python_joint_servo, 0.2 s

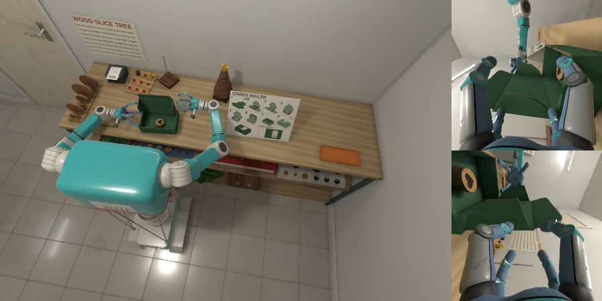R joints 44 36 -26 64 136 -69 -46, 563 -150 995, 8 100 0, 63 -5 78, 60, tips 0 -36 123, 37 0 123, 0 37 123, -36 0 123. L joints 28 34 -29 83 136 -59 -46, 474 108 930, 8 -100 6, -70 -10 -71, 120, tips 0 67 123, 67 0 124, 0 -67 124, -67 0 123. Torso joints 439. Base. Camera -318 -480 2176, 45 1 -90, 12 -99 5
right.servo_j([0.772, 0.629, -0.462, 1.124, 2.378, -1.208, -0.811])
right.gripper.move(0.060)
right.move_thumb(0.000, -0.036, 0.123)
right.move_index(0.037, 0.000, 0.123)
right.move_middle(0.000, 0.037, 0.123)
right.move_ring(-0.036, 0.000, 0.123)
left.servo_j([0.480, 0.601, -0.499, 1.449, 2.366, -1.028, -0.801])
left.gripper.move(0.120)
left.move_thumb(0.000, 0.067, 0.123)
left.move_index(0.067, 0.000, 0.124)
left.move_middle(0.000, -0.067, 0.124)
left.move_ring(-0.067, 0.000, 0.123)
torso.move(0.439)
base.move(0.000, 0.000, 0.000)

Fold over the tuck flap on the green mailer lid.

right.servo_j([0.772, 0.629, -0.462, 1.123, 2.378, -1.208, -0.812])
right.move_ring(-0.037, 0.000, 0.123)
left.servo_j([0.478, 0.581, -0.499, 1.430, 2.367, -1.033, -0.815])
left.gripper.move(0.105)
left.move_thumb(0.000, 0.059, 0.125)
left.move_index(0.054, 0.000, 0.127)
left.move_middle(0.000, -0.054, 0.127)
left.move_ring(-0.054, 0.000, 0.126)
